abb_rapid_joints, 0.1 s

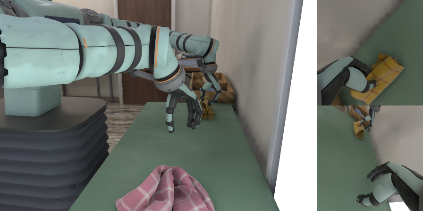R joints 63 68 -58 122 85 -67 43, 459 -146 89, -4 -4 -100, 70 71 -6, 46, tips 13 10 104, 18 69 105, 3 69 105. L joints 72 59 -66 91 105 -91 75, 521 223 42, -50 -3 -87, -87 1 50, 3, tips 13 -34 103, 18 -49 104, 3 -50 104. Torso joints 225. Base. Camera 489 -668 297, -15 95 -29, 99 15 -1
T_ROB_R: MoveAbsJ [63.4,67.6,-58.0,121.7,85.4,-67.2,43.3], vmax, fine, tool0;
T_ROB_R: g_MoveTo 45.9;
T_ROB_R: Set_thumb [13.0,10.4,104.2];
T_ROB_R: Set_index [17.9,68.8,105.2];
T_ROB_R: Set_middle [3.1,68.9,104.8];
T_ROB_L: MoveAbsJ [71.7,58.7,-66.5,90.6,105.2,-91.5,75.0], vmax, fine, tool0;
T_ROB_L: g_MoveTo 3.3;
T_ROB_L: Set_thumb [12.6,-33.9,103.0];
T_ROB_L: Set_index [17.5,-49.2,104.3];
T_ROB_L: Set_middle [3.1,-50.4,104.0];
Set_torso [224.6];
Set_base [0.0,0.0,0.0];

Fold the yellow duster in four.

T_ROB_R: g_MoveTo 45.7;
T_ROB_R: Set_thumb [12.6,11.0,104.2];
T_ROB_R: Set_index [17.9,68.4,105.2];
T_ROB_R: Set_middle [3.1,69.0,104.8];
T_ROB_L: MoveAbsJ [71.6,58.7,-66.3,90.8,103.5,-90.7,75.0], vmax, fine, tool0;
T_ROB_L: g_MoveTo 0.0;
T_ROB_L: Set_thumb [14.1,-40.4,100.5];
T_ROB_L: Set_index [17.1,-44.3,102.7];
T_ROB_L: Set_middle [3.2,-49.0,103.6];
Set_base [0.0,-0.1,0.0];
